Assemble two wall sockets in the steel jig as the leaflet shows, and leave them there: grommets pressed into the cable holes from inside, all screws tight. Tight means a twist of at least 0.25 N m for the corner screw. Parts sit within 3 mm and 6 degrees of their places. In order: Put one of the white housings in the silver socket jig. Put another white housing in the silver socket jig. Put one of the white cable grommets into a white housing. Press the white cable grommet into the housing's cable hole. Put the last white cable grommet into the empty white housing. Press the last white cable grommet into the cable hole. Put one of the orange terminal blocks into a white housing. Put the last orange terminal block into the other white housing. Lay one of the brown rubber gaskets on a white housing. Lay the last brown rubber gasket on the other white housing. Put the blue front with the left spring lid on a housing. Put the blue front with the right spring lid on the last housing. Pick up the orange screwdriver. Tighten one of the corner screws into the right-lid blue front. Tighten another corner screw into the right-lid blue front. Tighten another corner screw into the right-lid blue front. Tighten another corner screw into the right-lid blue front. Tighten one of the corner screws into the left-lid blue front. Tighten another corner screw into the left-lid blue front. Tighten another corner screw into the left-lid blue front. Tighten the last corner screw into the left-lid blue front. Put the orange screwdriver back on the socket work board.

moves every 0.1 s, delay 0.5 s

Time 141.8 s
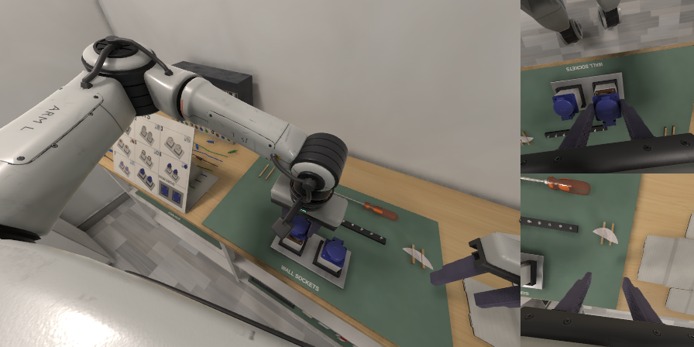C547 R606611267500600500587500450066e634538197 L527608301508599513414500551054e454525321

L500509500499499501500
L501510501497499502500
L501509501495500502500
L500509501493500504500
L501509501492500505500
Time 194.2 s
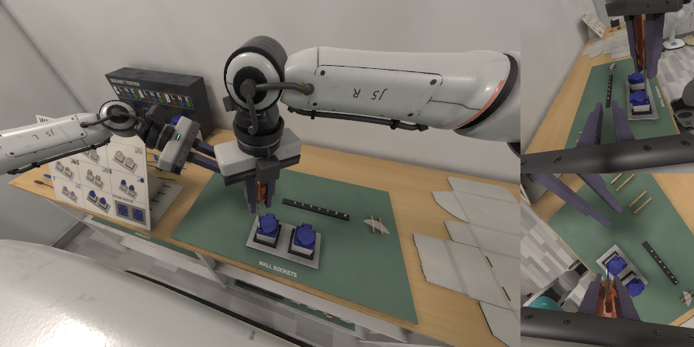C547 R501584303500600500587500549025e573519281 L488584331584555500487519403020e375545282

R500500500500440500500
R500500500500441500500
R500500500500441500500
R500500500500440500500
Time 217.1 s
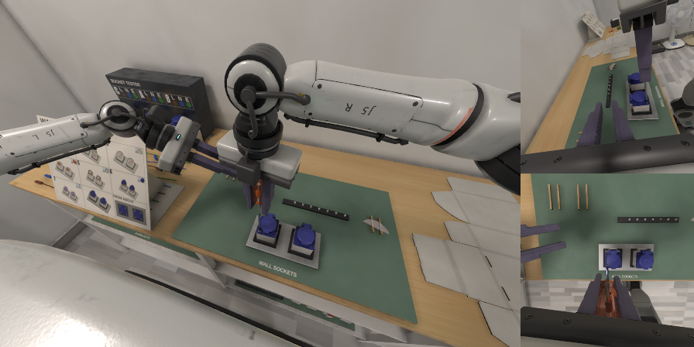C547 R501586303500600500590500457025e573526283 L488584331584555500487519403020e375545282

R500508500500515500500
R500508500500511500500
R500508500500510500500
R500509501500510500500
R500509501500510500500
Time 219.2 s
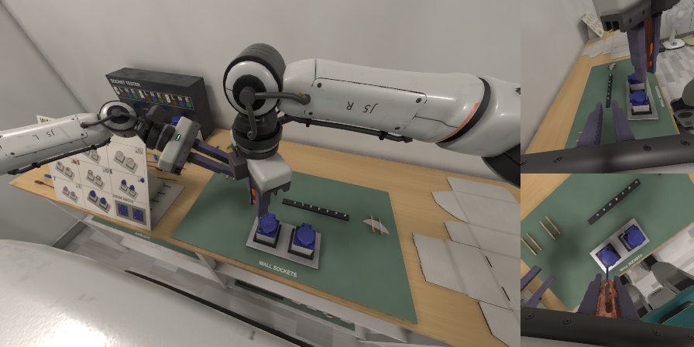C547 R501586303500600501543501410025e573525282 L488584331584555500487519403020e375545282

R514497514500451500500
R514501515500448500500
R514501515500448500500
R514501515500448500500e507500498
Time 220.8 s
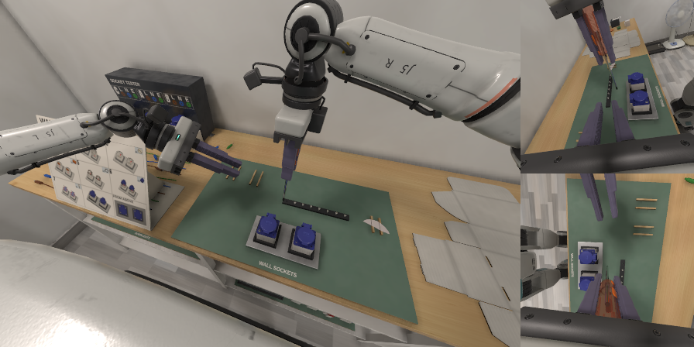C547 R520578323500600500531500595025e580524280 L488584331584555500487519403020e375545282

R513501514500450500500
R509508510500463500500
R506513506501478500500
R503509502501490500500
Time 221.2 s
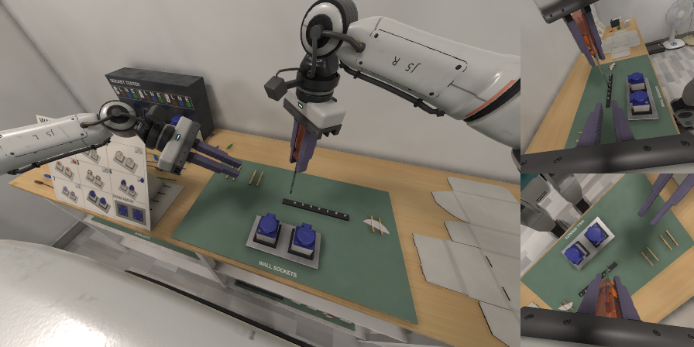C547 R526578329500600500455500589025e581526280 L488584331584555500487519403020e375545282

R501503500
hold
hold
hold
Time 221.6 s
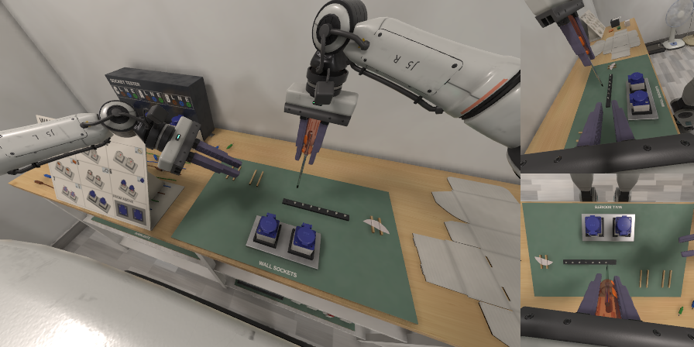C547 R532579335500600500408500540025e581527280 L488584331584555500487519403020e375545282

hold
R500513499
R500526499
R501531500
R501528499
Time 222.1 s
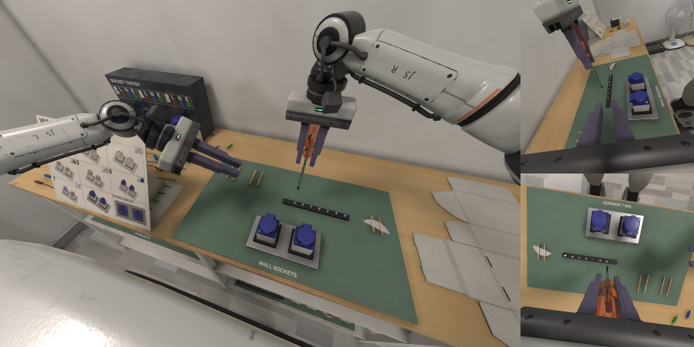C547 R532582336500600500405500531025e582528280 L488584331584555500487519403020e375545282

R500520499
R500510500500499500500
R500505500
R500504500
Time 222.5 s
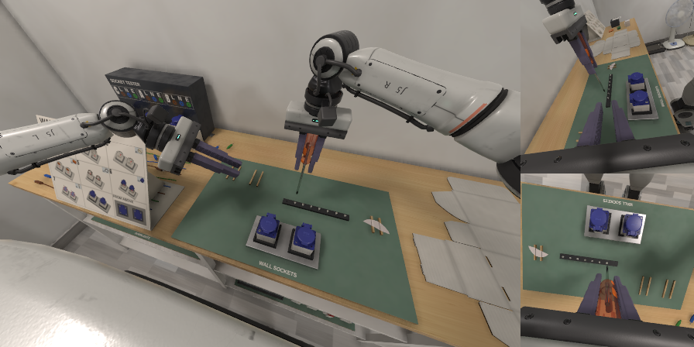C547 R532589335500600500405500531025e582531280 L488584331584555500487519403020e375545282

hold
hold
hold
R500500500
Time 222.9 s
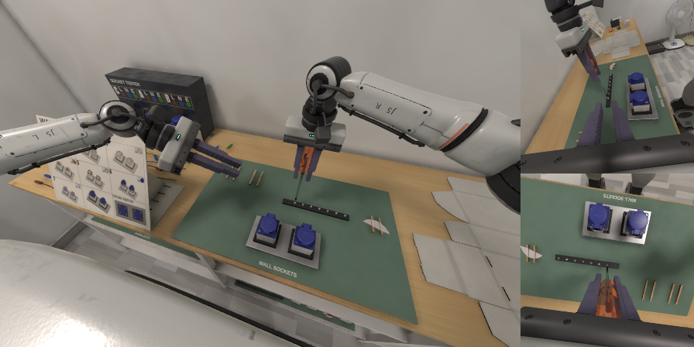C547 R533597335500600500405500531025e583535280 L488584331584555500487519403020e375545282

R500502500
R500503500
R500503500
R500503500
R500503500
hold
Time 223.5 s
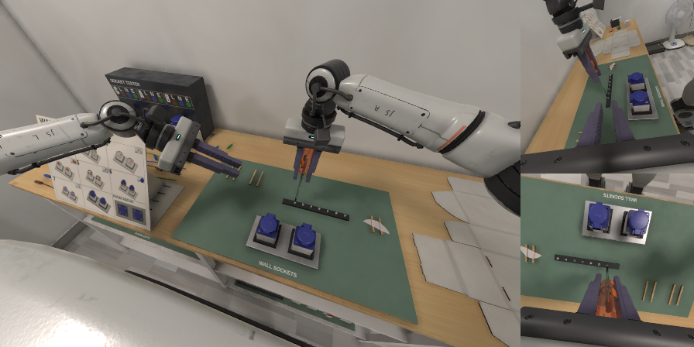C547 R533598335500600500405500531025e583536280 L488584331584555500487519403020e375545282

hold
R499499500
R499497500
R500495500
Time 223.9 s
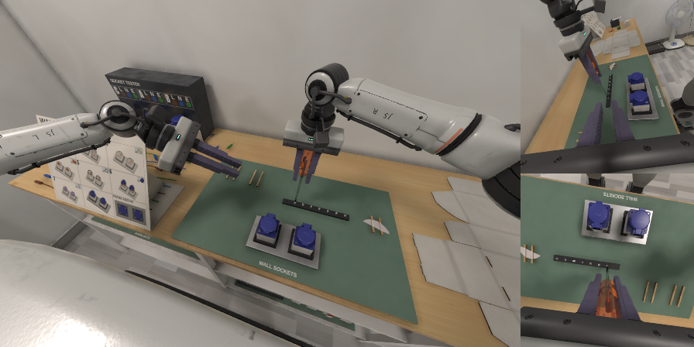C547 R533599335500600500405500531025e583537280 L488584331584555500487519403020e375545282

R500494499
R500493500
R500491500
R500482500
R500472500
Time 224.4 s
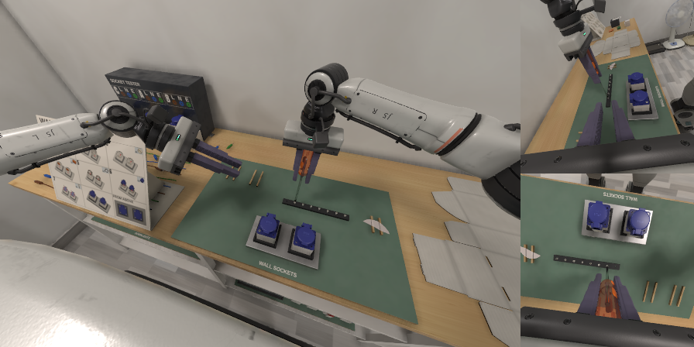C547 R533599335500600500405500531025e583537280 L488584331584555500487519403020e375545282

R500467500
R500470499
R500482500
hold
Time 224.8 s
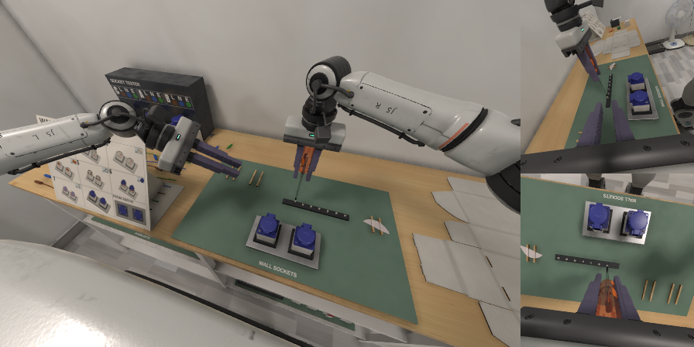C547 R533596335500600500405500531025e583535280 L488584331584555500487519403020e375545282

R500500500
hold
hold
hold
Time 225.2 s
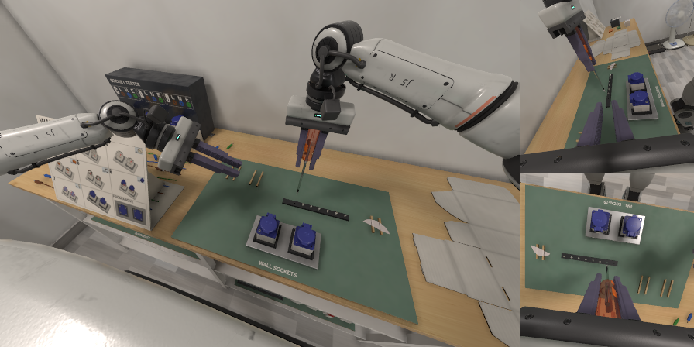C547 R533583335500600500405500531025e582529280 L488584331584555500487519403020e375545282

R500501500
hold
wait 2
R493489490500491500500
R484480479500479500500
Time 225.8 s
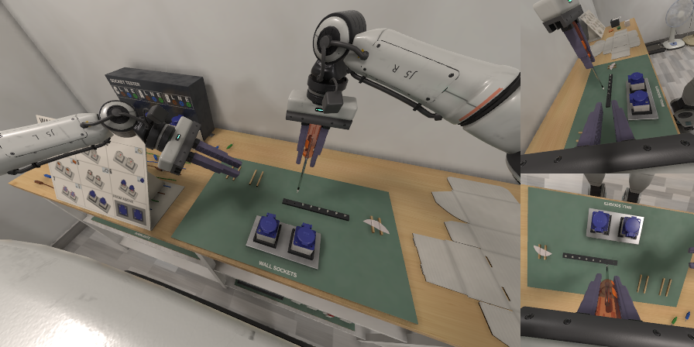C547 R533582335500600500405500531025e582528280 L488584331584555500487519403020e375545282

R475480466500465500500e500483498
R468486456499456500500e499485498
R467490455499455500500e497490499
R471494460499460500500e495488499
R481504475499474500500e497492499
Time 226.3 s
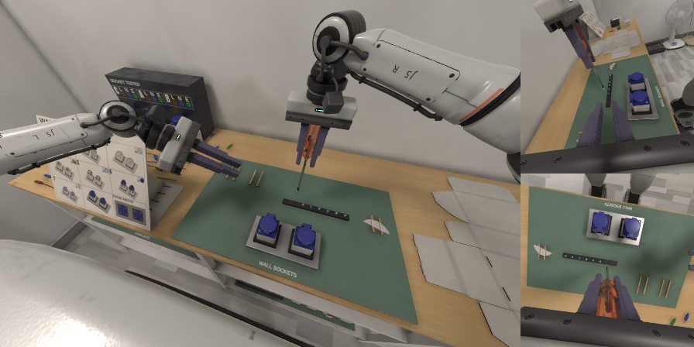C547 R531580333500600500403500525025e582527280 L488584331584555500487519403020e375545282

R492514489499489500500
R498512497499497501500
hold
hold
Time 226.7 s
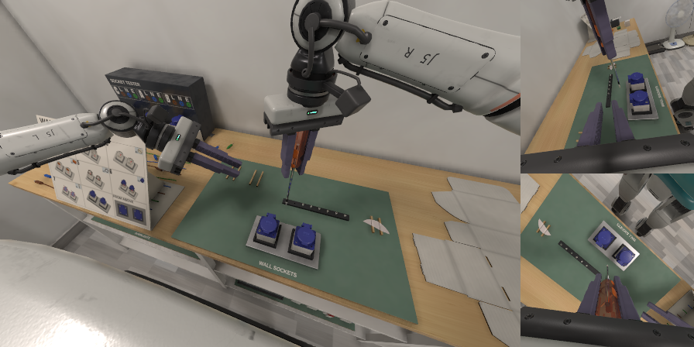C547 R519574317500600501406501466025e582521279 L488584331584555500487519403020e375545282

hold
R500505500
R500509500
R500510500
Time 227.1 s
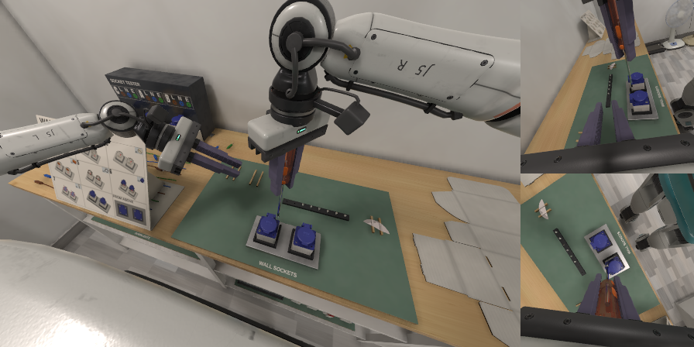C547 R514577310500600500417500444025e581521279 L488584331584555500487519403020e375545282

R501509500
R501507500
R500505500
R500505500
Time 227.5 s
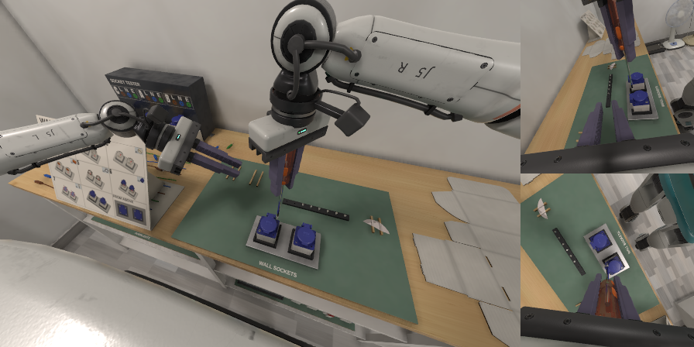C547 R514578310500600500417500445025e582521279 L488584331584555500487519403020e375545282

R500505500
R500504500
hold
R500503500
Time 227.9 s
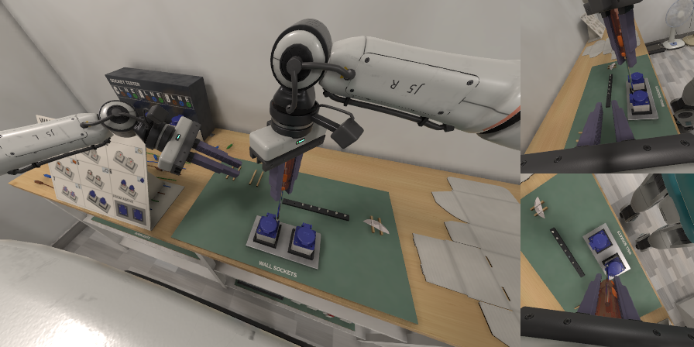C547 R514582310500600500417500445025e582523279 L488584331584555500487519403020e375545282

hold
hold
hold
R499505499
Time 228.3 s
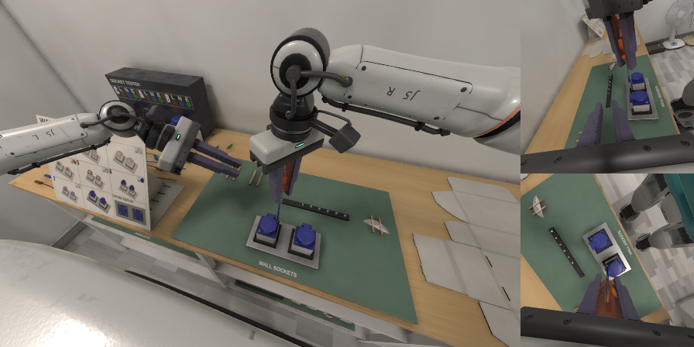C547 R514584310500600500417500445025e582524279 L488584331584555500487519403020e375545282

R499507499501504500500
R500506500500525500500
R501507501499548500500
R501507501499558501500
R502507500499560501500
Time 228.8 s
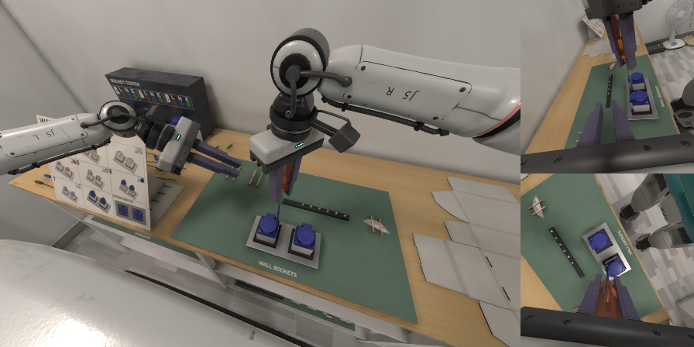C547 R514584310500600499417500445025e582524279 L488584331584555500487519403020e375545282

R501507500499561501500
R501507500499561501500e503495498
R500507500499561500500e502494498
R500507500499561500500e500495499
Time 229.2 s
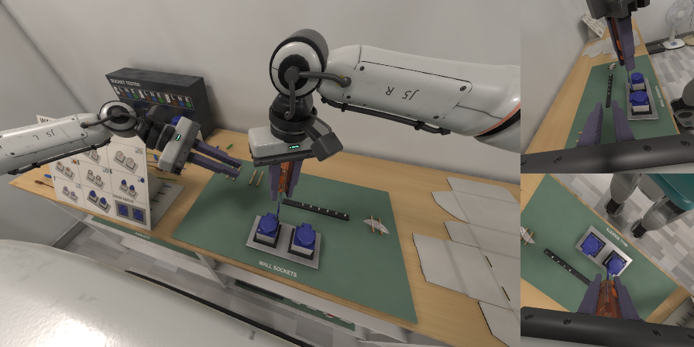C547 R514584310500600500401500488025e582523280 L488584331584555500487519403020e375545282

R500507500499561501500e500495499
R500507500499561501500
R500507500499561500500
R500507500499561500500
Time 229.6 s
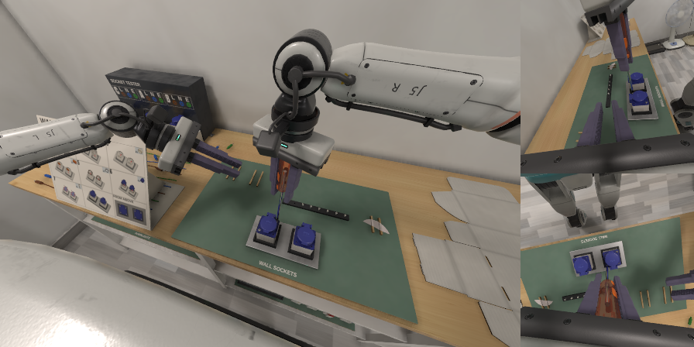C547 R514584310499600500429500570025e583521279 L488584331584555500487519403020e375545282

R500507500499561501500
R500507500499561501500
R499507500499561500500
R499507500499561500500e498489497
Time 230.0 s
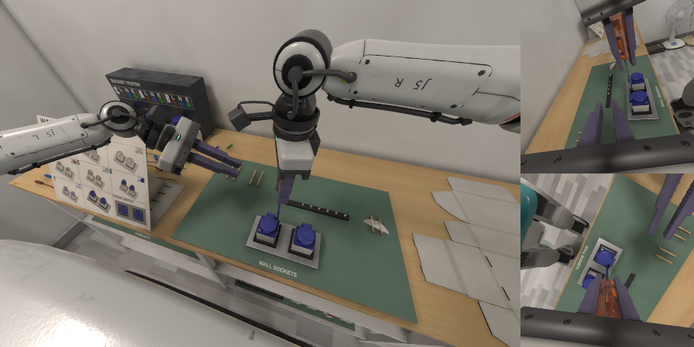C547 R514584310499600500511501599025e583517278 L488584331584555500487519403020e375545282

R499507500499561500500
R500507500499561500500
R500507500499561500500
R500507500499561500500
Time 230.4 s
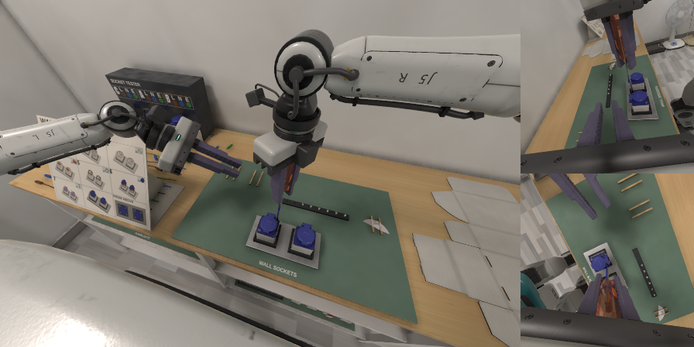C547 R514584310499600499585501553025e583514277 L488584331584555500487519403020e375545282

R500507500499561500500
R500507500499557500500
R500507500499536500500
R500507500500513500500
